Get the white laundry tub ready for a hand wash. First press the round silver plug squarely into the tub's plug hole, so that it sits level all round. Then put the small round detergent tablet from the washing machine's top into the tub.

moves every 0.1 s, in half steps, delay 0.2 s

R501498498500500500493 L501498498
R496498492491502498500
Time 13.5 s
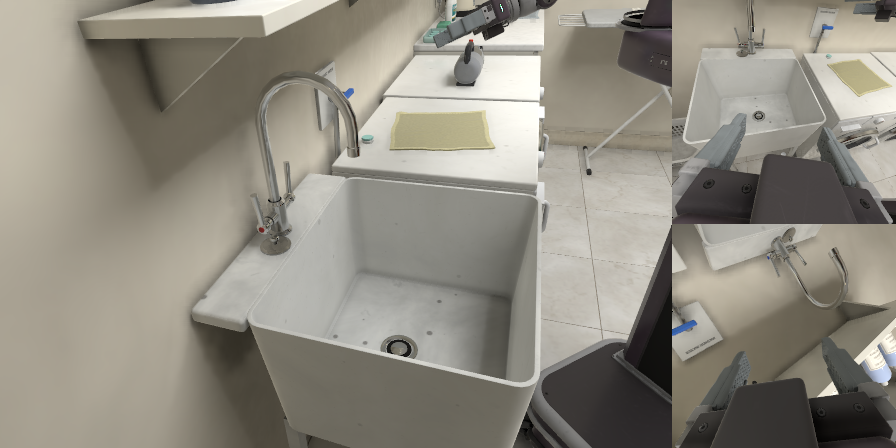C534 R555559513406529480508463408094e624477511 L617570403433549556565502576094e658473371

R488498480480506493487
R480498471463514488500
R475496464450522482493 L501500498
R475496464443528481500
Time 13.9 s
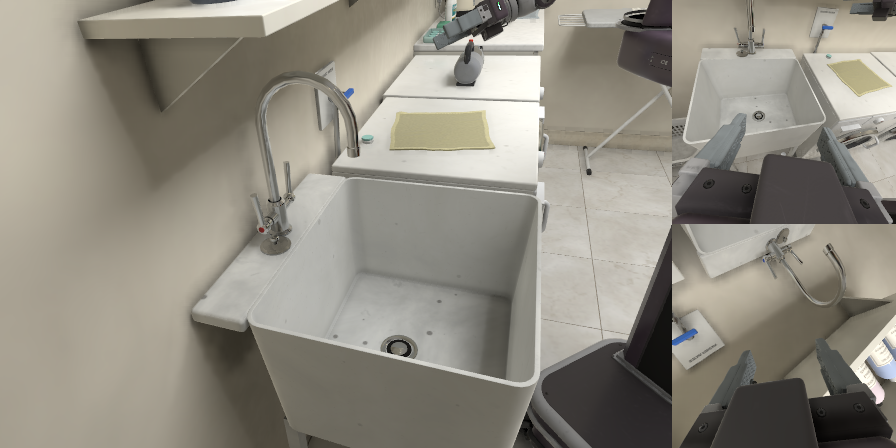C534 R553559510407530480503452412079e623476509 L617570403433549556565502576094e658473371

R477498465440532481493
R479498469439534483500
R479496472438534484492
R481498473439536486500
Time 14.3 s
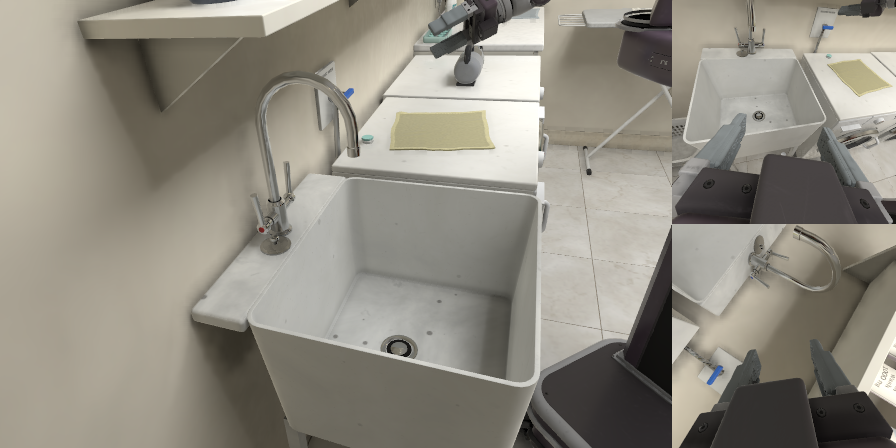C534 R547559502408536486478421443065e619473502 L617570403433549556565502576094e658473371

R482498475439538486493
R483496473439538489500
R482496472440538491493
R481498473440538491500
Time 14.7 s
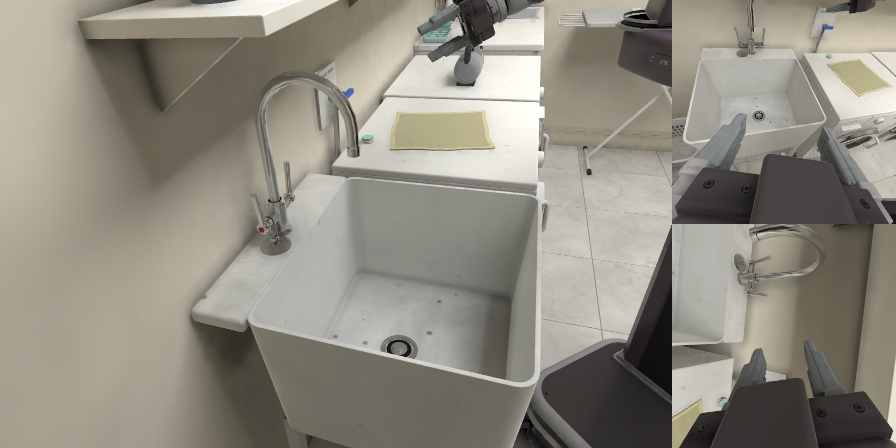C534 R543559497409541494459409493050e616470495 L617570403433549556565502576094e658473371

R482496475440538491493
R483496473438538493500
R482496472439536496493
R480498471437534494500
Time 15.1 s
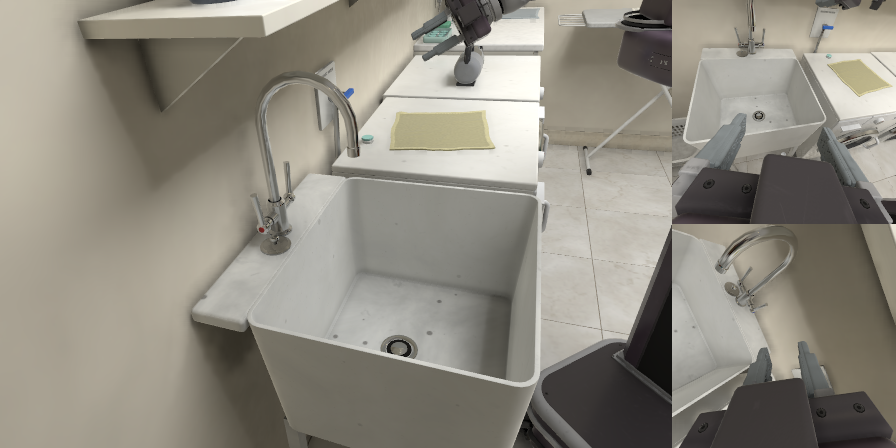C534 R538558490411546501461424552036e615468487 L617570403433549556565502576094e658473371

R479498469437532494500
R477496465435530493500
R476496460435528493500
R476496460438526493500
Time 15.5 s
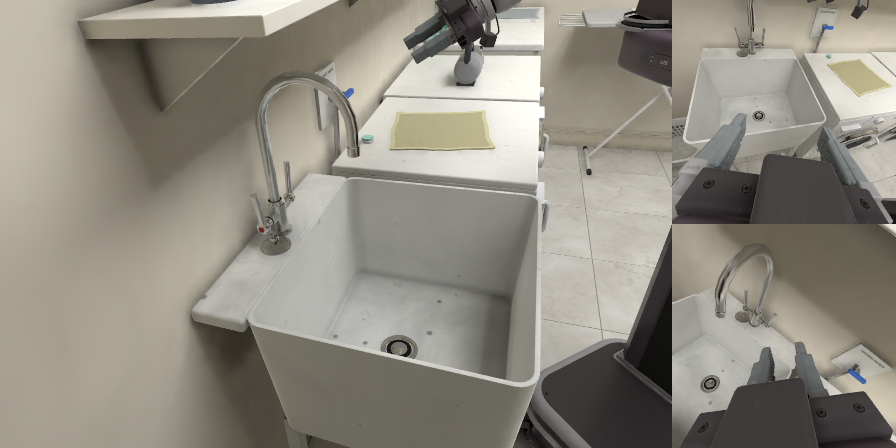C534 R533558484413550501475455586029e613468484 L617570403433549556565502576094e658473371

R476496460447522492500
R475496461464512493500
R477496465485502496500
R486496476497496497500
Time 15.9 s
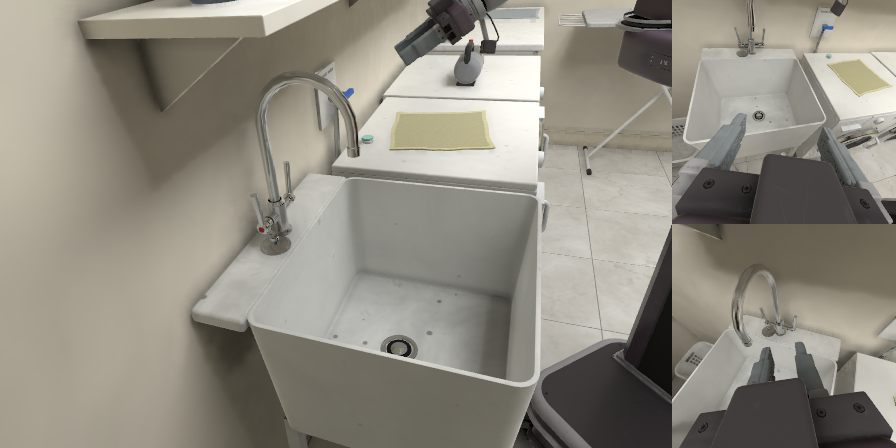C534 R527558475416553495491496600029e611467481 L617570403433549556565502576094e658473371

R496496489
hold
hold
hold
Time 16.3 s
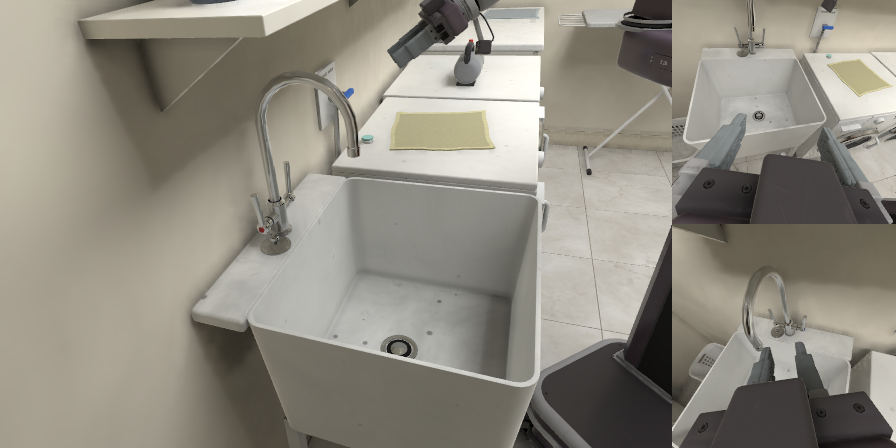C534 R524558470417555492490500599029e610468479 L617570403433549556565502576094e658473371

hold
hold
R504496501
hold
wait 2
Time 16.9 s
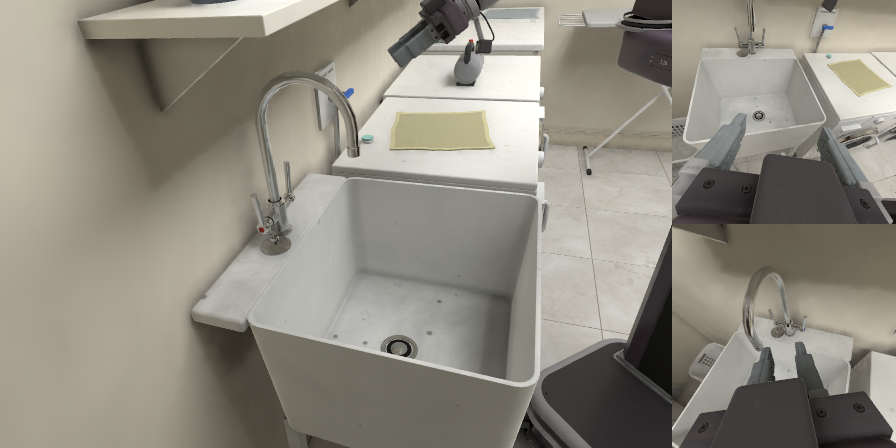C534 R524557470417555492490500599029e610468479 L617570403433549556565502576094e658473371

R502500501 L502502501
R502506501e500508500 L502508501e500508500
R503516500e500518500 L503514500e502516501
R503524500e500526500 L503522500e502524501
R503530500e500532500 L502530501e500532500
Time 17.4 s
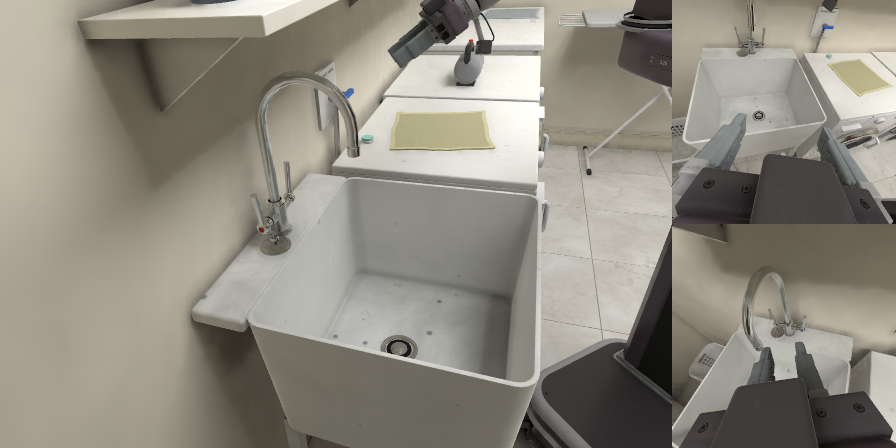C534 R524559470417555492490500599029e610470479 L616571403433549556565502576094e658475371

R503536500e500538500 L502538501e498540499
R502544501e496542499 L503546500e495546496
R502548501e493546499 L503550500e494550495
R503546500e497544500 L502546501e497548497
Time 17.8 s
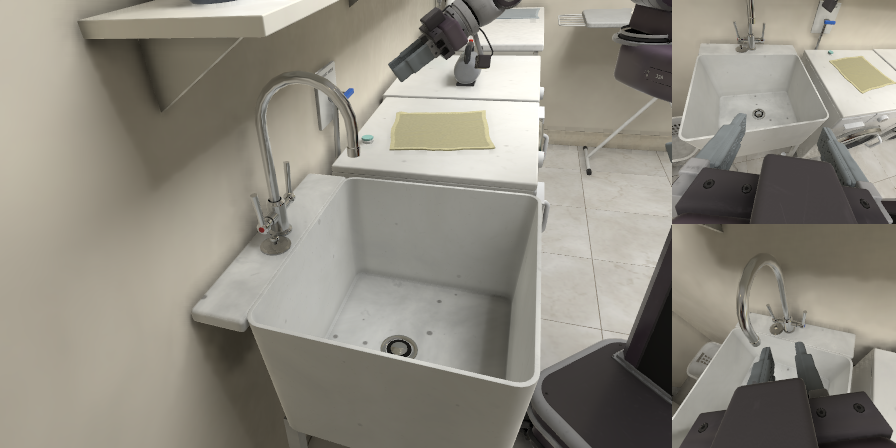C534 R525565470417555492490500599029e610475479 L616578403433549556565502576094e657481371

R503540500e502542501 L502540501e502540501
R504538501e500542500 L504540501e502542501
R503540503e500542500 L504540501e500542500
R502540501e500544500 L503540500e500542500
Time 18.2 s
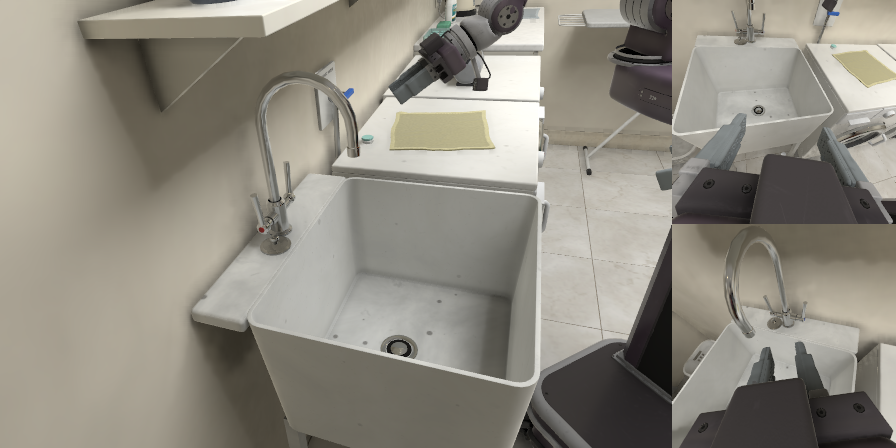C534 R524576470417555492490500599029e609485479 L616588403433549556565502576094e657492371

R503540500e500544500 L500542500e500542500
R503538500e503540500 L502540501e502540501
R503540500e500542500 L503540500e502540501
R502538501e500542500 L503538500e503540500
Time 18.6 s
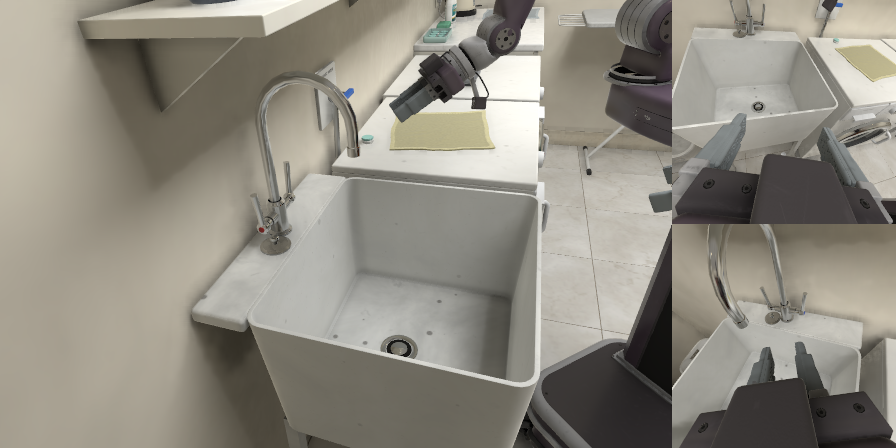C534 R525585470417555492490500599029e609495479 L616598403433549556565502576094e656501370

R502540501e500542500 L503540500e500542500
R503538500e500542500 L502540501e500540500
R503540500e500542500 L502540501e500542500
R502538501e500540500 L503538500e502540501
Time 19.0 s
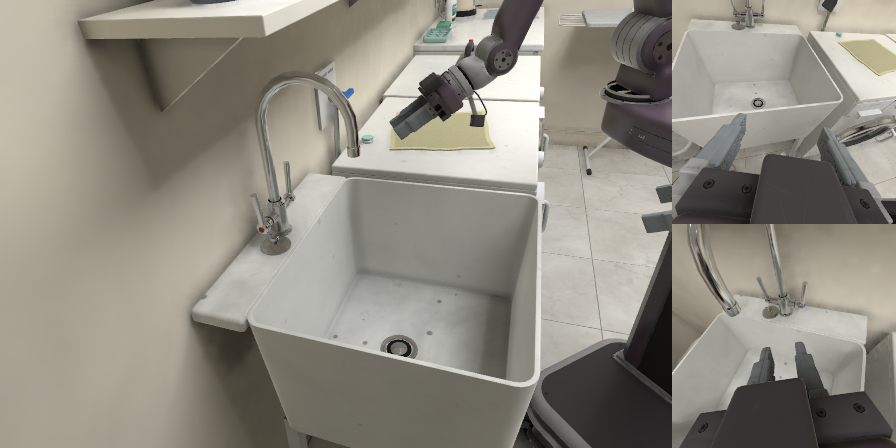C534 R525595470417555492490500599029e609504479 L617607403433549556565502576094e657510370

R502540501e500542500 L503540500e500542500
R503540500e500542500 L502542501e498544499
R503538500e501540498 L502538501e502540501
R503536500e500540500 L503538500e502538501
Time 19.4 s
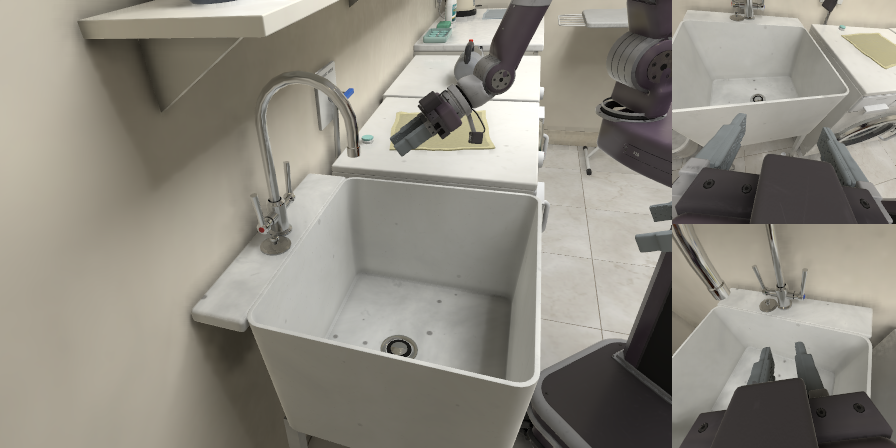C534 R525604471417555492490500599029e609513479 L617616403433549556565502576094e657520370

R502538501e500540500 L503538500e500540500
R502538501e500540500 L502538501e500540500
R502536501e500540500 L502538501e500538500
R503536500e500540500 L503538500e500540500
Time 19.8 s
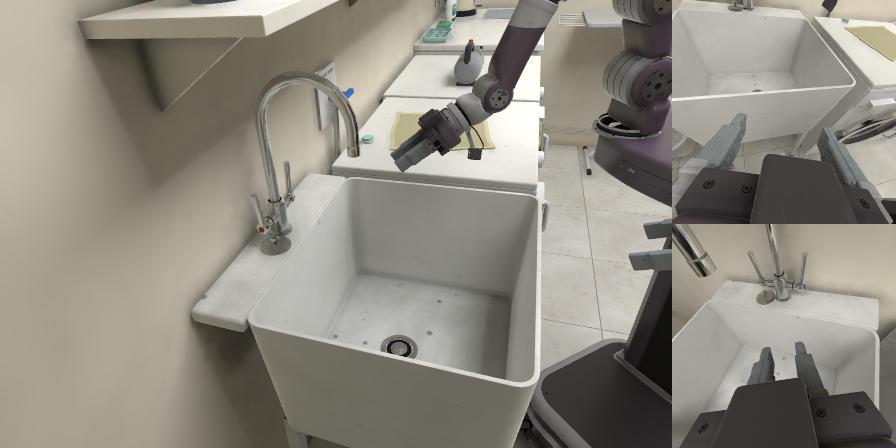C534 R525613470417554492490500599029e609522479 L617625403433549556565502576094e657529370

R503536500e500540500 L501538498e500538500
R503538500e500540500 L500538500e500540500
R502538501e500540500 L502538501e500540500
R502536501e500540500 L503536500e502538501
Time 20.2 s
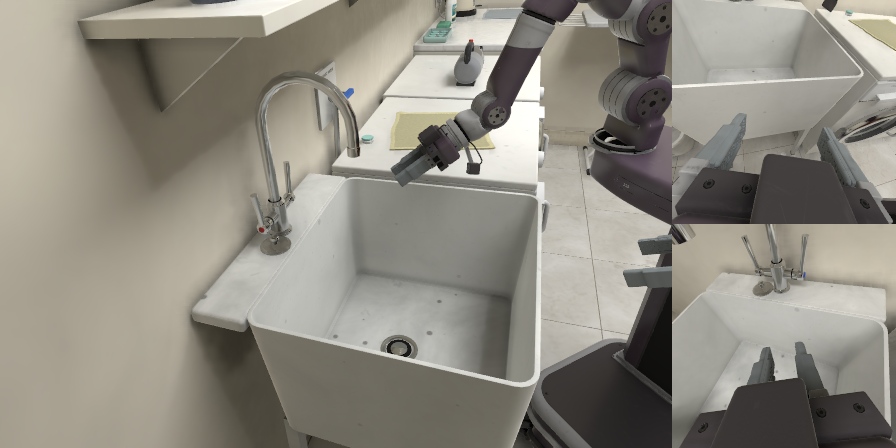C534 R525622470417554492490500599029e609533479 L617635403433549556565502576094e657539371

R503532500e503536500 L503532500e505534504
R503524500e507532501 L502526501e508526506
R502516501e507522501 L502516501e506518505
R502508501e503512500 L503508500e503510503
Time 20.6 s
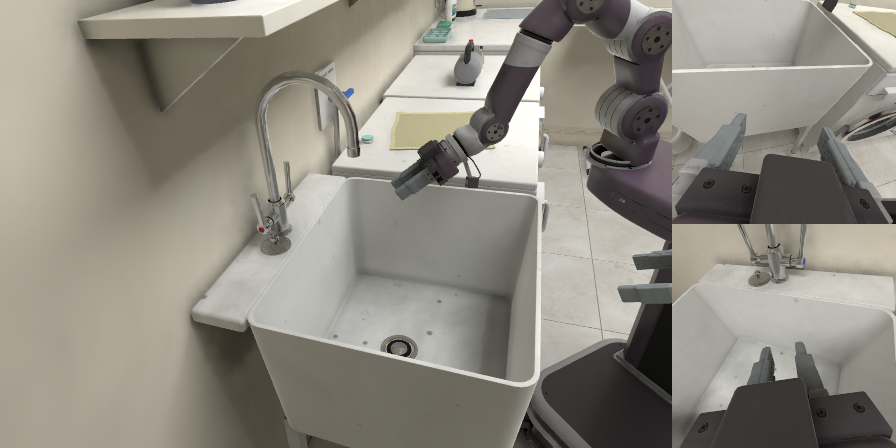C534 R525630470417555492490500599029e610541479 L617643403433549556565502576094e658547371

Le500504500
hold
L502500501
hold
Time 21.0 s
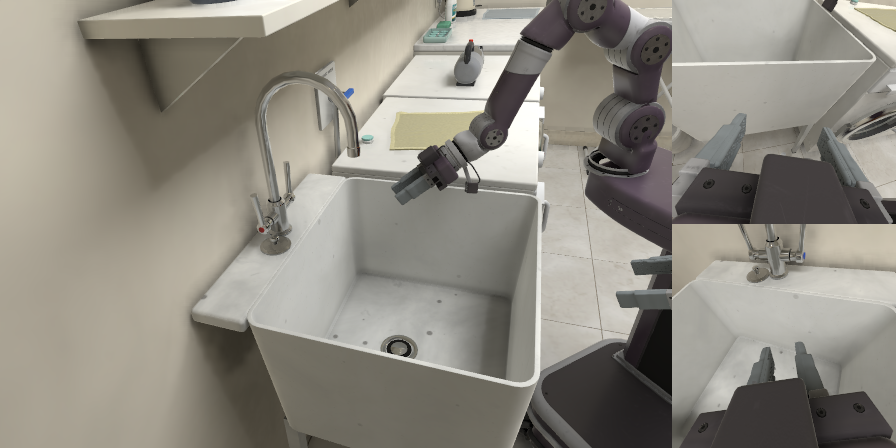C534 R525632470417555492490500599029e610542479 L617644403433549556565502576094e658548372

hold
R480500493
R453500484500498500500
R427502475500496500500
R405502470
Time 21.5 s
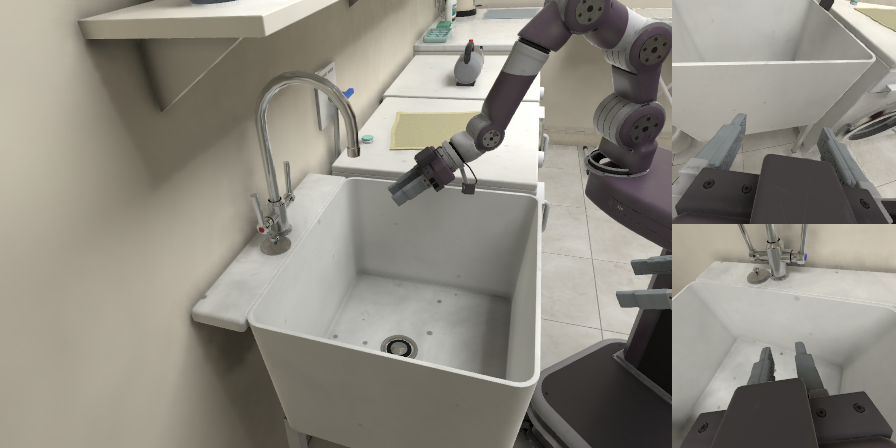C534 R521632469417554491490500599029e609543479 L617644403433549556565502576094e658548372

R393502466500496500500
R390502466
R390502466499496502500
R393500466
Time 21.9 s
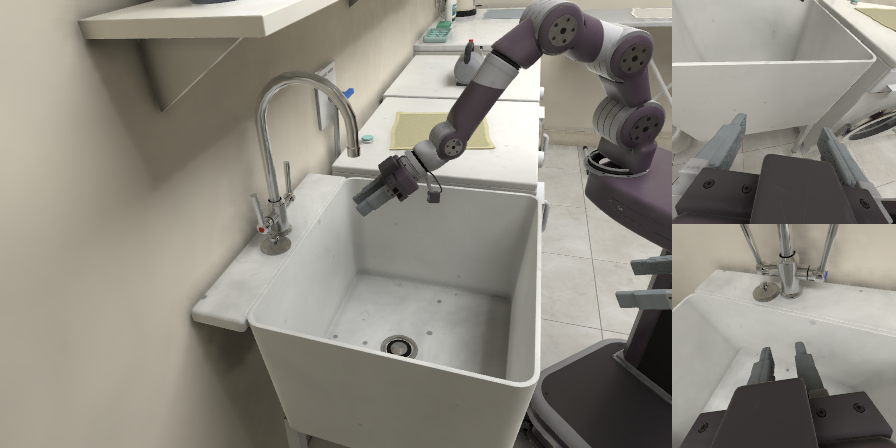C534 R500633462417555489487500599029e598550477 L617644403433549556565502576094e658548372

R408500470500498503500
R422500474500498503500
R442498483
R461498488
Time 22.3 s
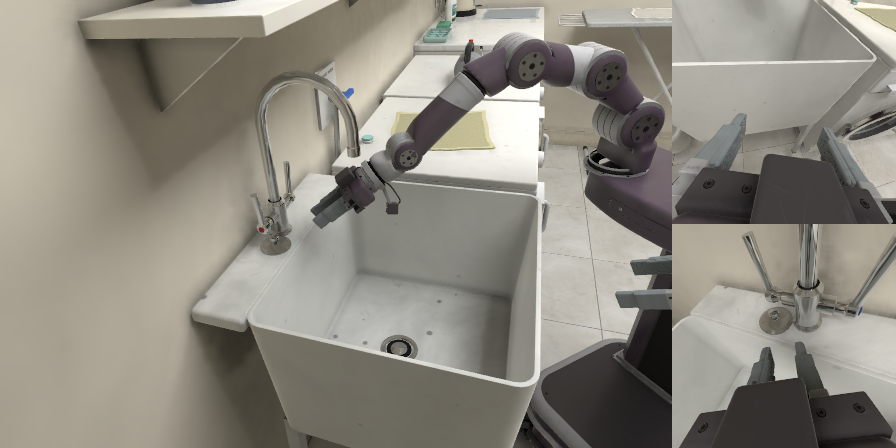C534 R478634455417555487485500599029e585564473 L617644403433549556565502576094e658548372

R481496492
hold
R503498500500500500500
hold
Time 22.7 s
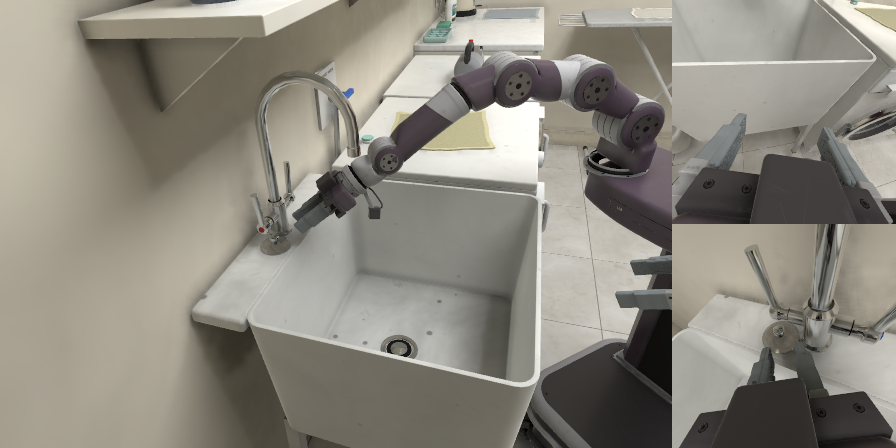C534 R470634453417554486484500599029e579572472 L617644403433549556565502576094e658548372

hold
R484508494
R466518487500498500500
R457522485
R459518487500500500500
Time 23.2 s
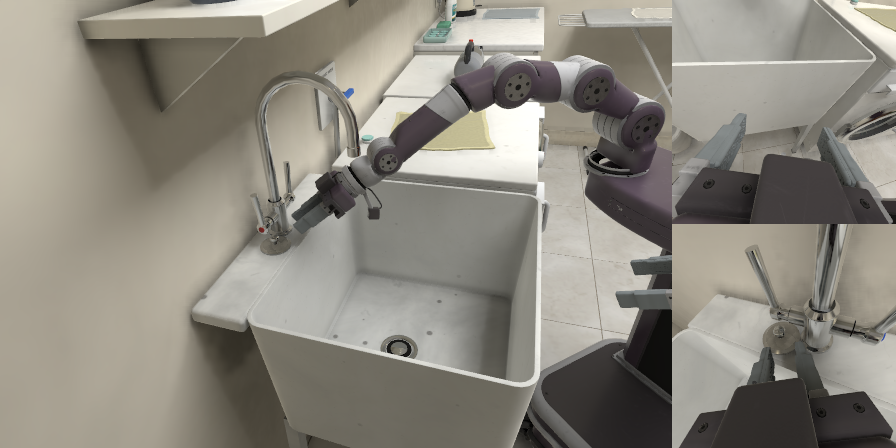C534 R469635452417555486484501599029e578574472 L617644403433549556565502576094e658548372

R466512490
R477506494502500501500
R486504498
R490502499
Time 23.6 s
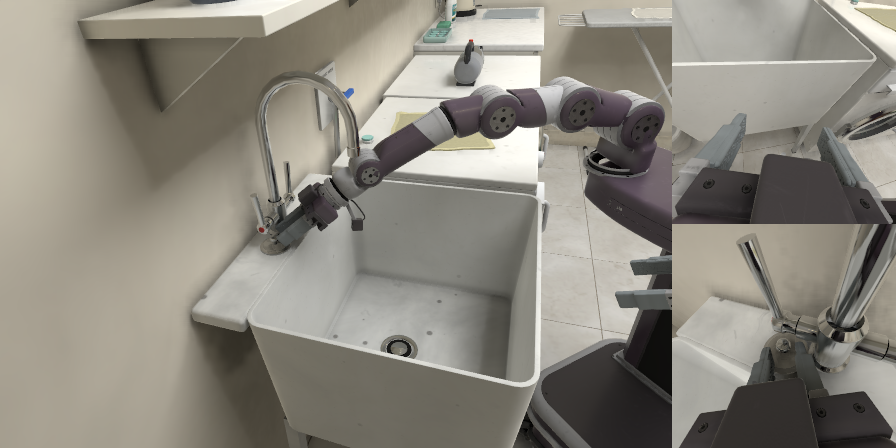C534 R459640449418556486483501599029e572591470 L617645403433549556565502576094e658548372

hold
hold
hold
R503500500500500500471
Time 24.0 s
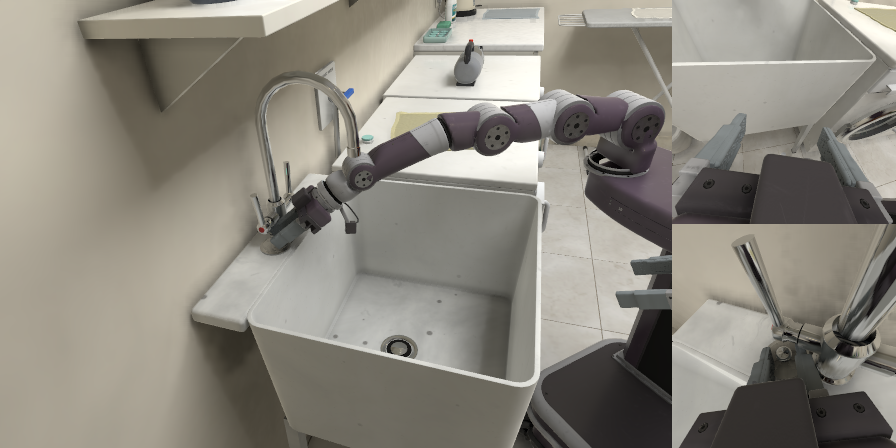C534 R457641449418555486483500599029e571596470 L617645403433549556565502576094e658548372

hold
hold
hold
R510496501
R524488499
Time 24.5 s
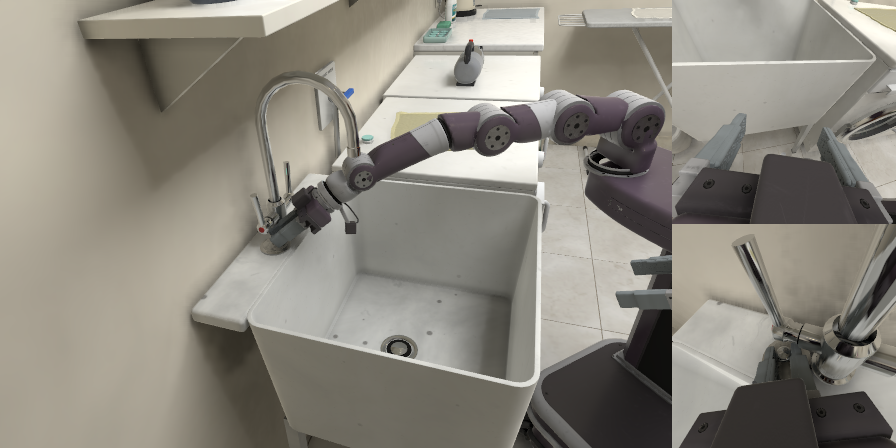C534 R457641449418555486483500599019e571596470 L617644403433549556565502576094e658548372

R535480498500498500500
R540474499
R531480500
R516490500
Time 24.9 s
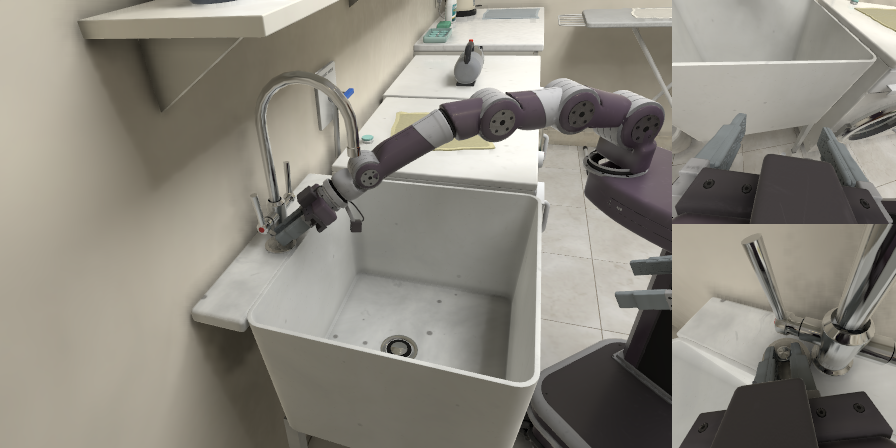C534 R461639449418555485482500598019e574586470 L616645403434549556565502576094e658548372

hold
hold
hold
hold
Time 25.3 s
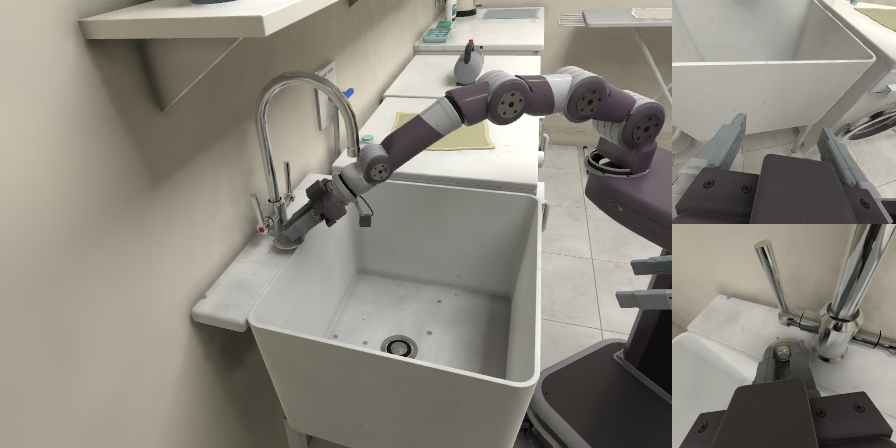C534 R465637449418555485482500598019e576580470 L617645403433549556565502576094e658548372

hold
R503496500
hold
hold
R527496505
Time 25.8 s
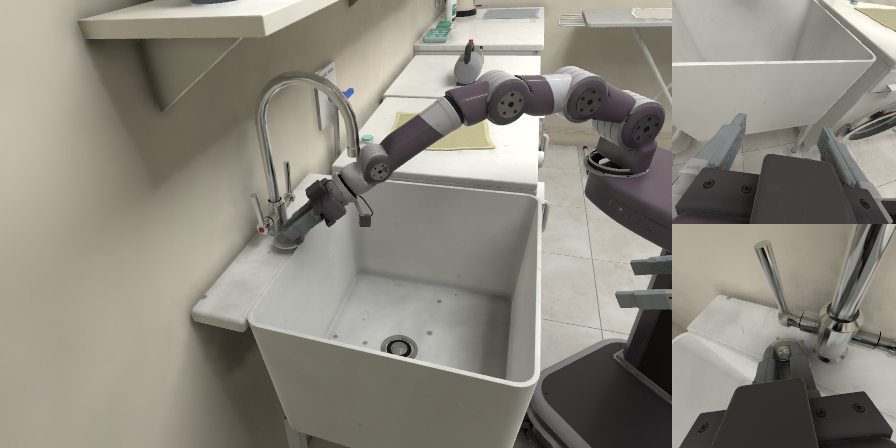C534 R465637449418555485482500598019e576580470 L617645403433549556565502576094e658548372

R559498507
R590502510500498500500
R610514511
R617532509500498497500
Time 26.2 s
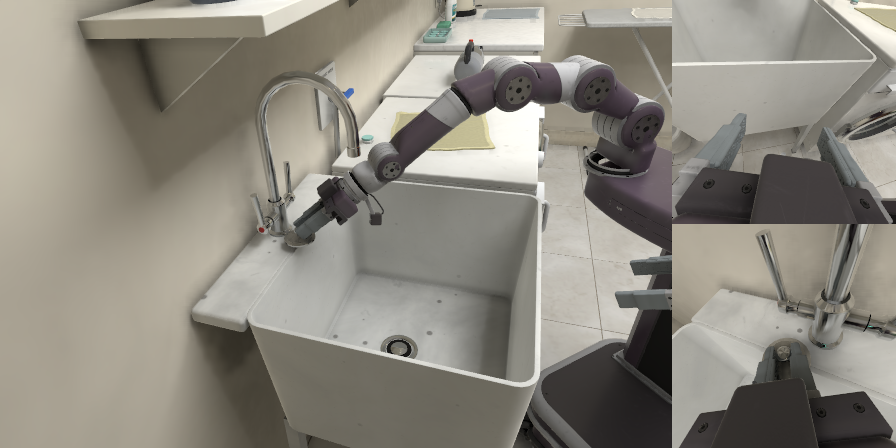C534 R473637450418554484482500598019e579573471 L616645403434549556565502576094e658548372

R614550504500496497500
R605572496500496500500
R593588489500494500500
R575602485500494500500
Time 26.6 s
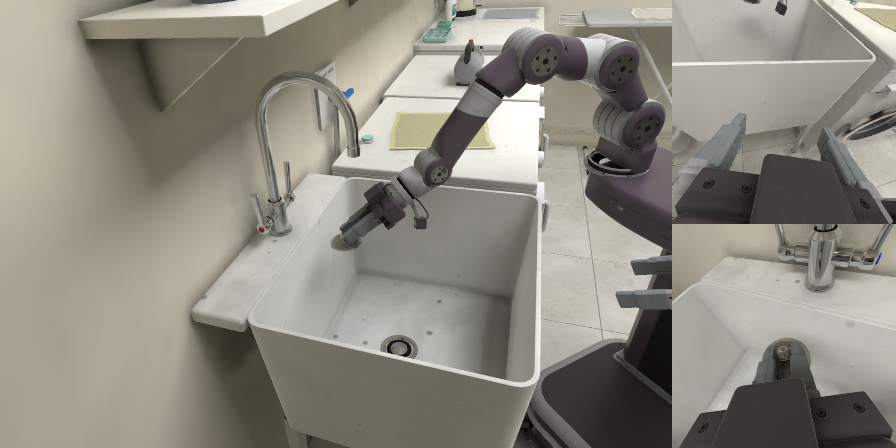C534 R500648452418555483480500598019e590562471 L617644403433549556565502576094e658548372

R561610480498494499500
R548616477498494499500
R538618477500492500500e458590473 Le502500501
R532620474500492500500
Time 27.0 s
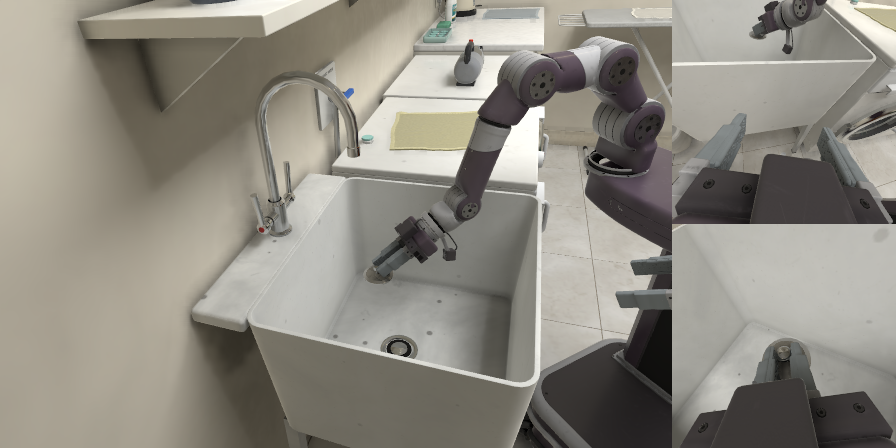C534 R513672448419555479476500597019e586576467 L617645403433549556565502576094e658548372

R527618473500492500500
R525604476500494500500
R522588479500494500500
R517566486
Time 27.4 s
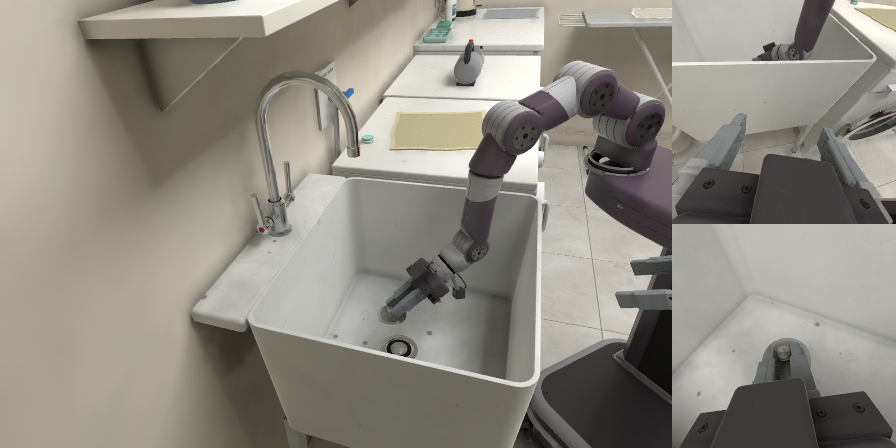C534 R518695443420555476471500596019e581593463 L617645403433549556565502576094e658548372

R510544491500498500500
R507520495
R503504500
R500498500
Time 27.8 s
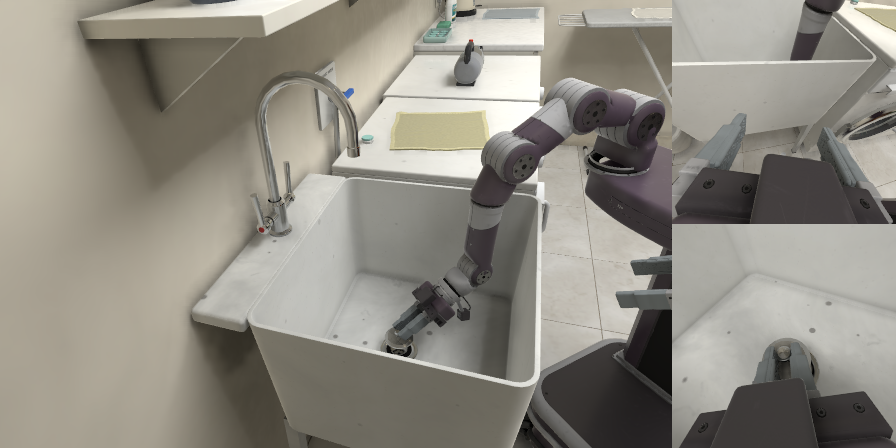C534 R521708440421555474469500595019e581608460 L617645403433549556565502576094e658548372

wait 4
R500498500
hold
hold
R502516504
R501534508
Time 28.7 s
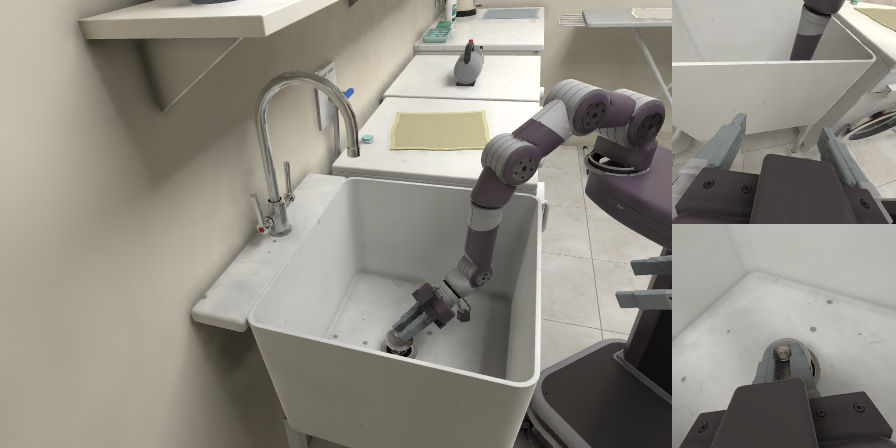C534 R521709440421555474469500595019e581609460 L617645403433549556565502576094e658548372

R502536507
R502528504
R502520501
R503514500
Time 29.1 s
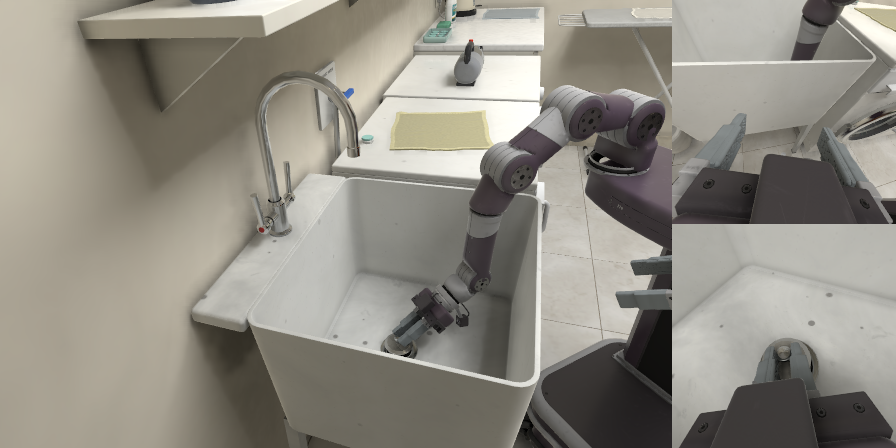C534 R521714441421555474469500595019e581615461 L617645403433549556565502576094e658548372

R503510500
R502512501
R502514501
R503518503
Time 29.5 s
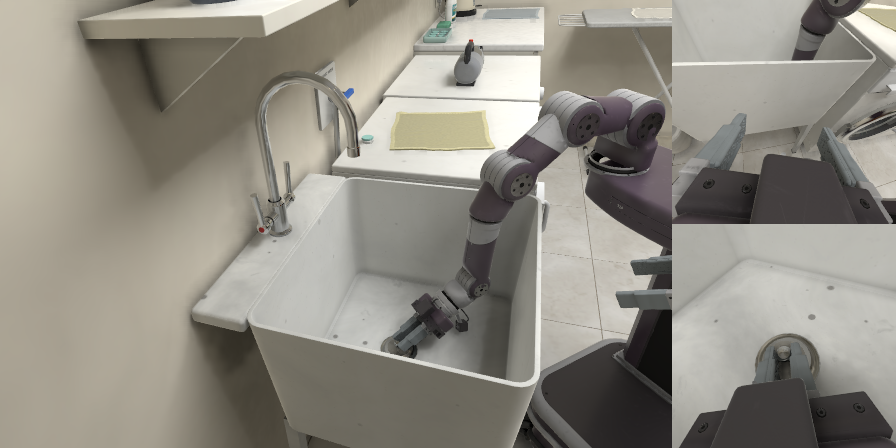C534 R521718441420555474469500595019e582619461 L617644403433549556565502576094e658548372

hold
hold
R503510503
R503504503502502494521
